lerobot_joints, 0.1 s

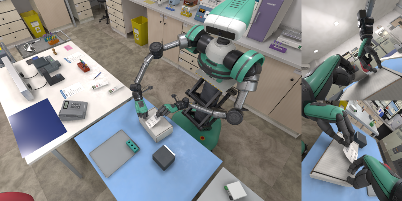R joints 86 28 -98 61 117 -52 -59, 593 -92 93, -1 -6 -100, 20 98 -6, 11, tips 15 34 124, 24 59 125, 6 60 126, -10 40 66, -22 39 60. L joints 33 25 -73 99 -66 -64 100, 530 -9 130, 85 -7 -53, -52 4 -85, 0, tips 13 -42 124, 22 -51 124, 5 -52 125, -10 -43 56, -22 -42 51. Torso joints 242. Base. Camera 949 535 1070, -36 -55 -75, -82 57 -2
{"right_j1.pos": 85.9, "right_j2.pos": 28.2, "right_j3.pos": -98.1, "right_j4.pos": 60.6, "right_j5.pos": 117.0, "right_j6.pos": -52.1, "right_j7.pos": -59.0, "right_grip.pos": 11, "right_thumb_x.pos": 14.9, "right_thumb_y.pos": 33.5, "right_thumb_z.pos": 124.3, "right_index_x.pos": 23.6, "right_index_y.pos": 59.0, "right_index_z.pos": 125.4, "right_middle_x.pos": 5.7, "right_middle_y.pos": 60.1, "right_middle_z.pos": 125.7, "right_ring_x.pos": -9.7, "right_ring_y.pos": 40.1, "right_ring_z.pos": 66.1, "right_little_x.pos": -21.6, "right_little_y.pos": 38.9, "right_little_z.pos": 59.8, "left_j1.pos": 33.4, "left_j2.pos": 24.9, "left_j3.pos": -72.9, "left_j4.pos": 98.8, "left_j5.pos": -66.5, "left_j6.pos": -64.1, "left_j7.pos": 99.5, "left_grip.pos": 0, "left_thumb_x.pos": 12.6, "left_thumb_y.pos": -41.7, "left_thumb_z.pos": 123.5, "left_index_x.pos": 21.7, "left_index_y.pos": -51.3, "left_index_z.pos": 124.1, "left_middle_x.pos": 5.4, "left_middle_y.pos": -52.3, "left_middle_z.pos": 125.0, "left_ring_x.pos": -9.9, "left_ring_y.pos": -42.7, "left_ring_z.pos": 55.7, "left_little_x.pos": -21.7, "left_little_y.pos": -41.5, "left_little_z.pos": 50.6, "t1.pos": 242.0, "forward.pos": 0.0, "left.pos": 0.0, "turn_left.pos": 0.0}

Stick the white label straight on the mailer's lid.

{"right_j1.pos": 85.5, "right_j2.pos": 27.7, "right_j3.pos": -98.3, "right_j4.pos": 59.9, "right_j5.pos": 117.0, "right_j6.pos": -52.1, "right_j7.pos": -59.3, "right_grip.pos": 18, "right_thumb_x.pos": 15.4, "right_thumb_y.pos": 34.2, "right_thumb_z.pos": 123.9, "right_index_x.pos": 25.6, "right_index_y.pos": 69.0, "right_index_z.pos": 127.4, "right_middle_x.pos": 5.7, "right_middle_y.pos": 61.9, "right_middle_z.pos": 126.5, "right_ring_x.pos": -9.8, "right_ring_y.pos": 40.3, "right_ring_z.pos": 65.8, "right_little_x.pos": -21.2, "right_little_y.pos": 39.0, "right_little_z.pos": 59.5, "left_j1.pos": 33.8, "left_j2.pos": 24.9, "left_j3.pos": -72.4, "left_j4.pos": 99.2, "left_j5.pos": -65.6, "left_j6.pos": -63.7, "left_j7.pos": 98.7, "left_grip.pos": 0, "left_thumb_x.pos": 12.6, "left_thumb_y.pos": -56.7, "left_thumb_z.pos": 117.5, "left_index_x.pos": 20.5, "left_index_y.pos": -41.9, "left_index_z.pos": 119.7, "left_middle_x.pos": 5.4, "left_middle_y.pos": -42.3, "left_middle_z.pos": 120.0, "left_ring_x.pos": -10.2, "left_ring_y.pos": -42.2, "left_ring_z.pos": 55.9, "left_little_x.pos": -21.2, "left_little_y.pos": -41.1, "left_little_z.pos": 50.9, "t1.pos": 241.7, "forward.pos": 0.1, "left.pos": 0.1, "turn_left.pos": 0.0}
